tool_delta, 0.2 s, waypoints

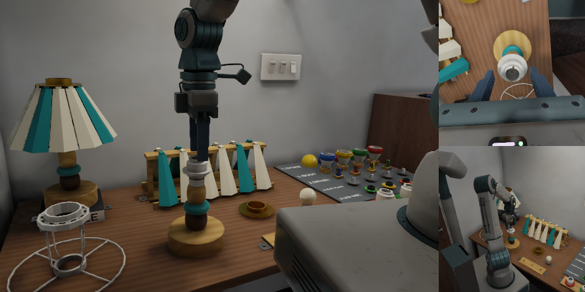R -37 167 580, 1 100 1, 28 0 -96, 58. Base. Camera 1157, 1 26 96, 100 -2 0

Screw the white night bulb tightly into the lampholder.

R527493484500500500500 B501500500
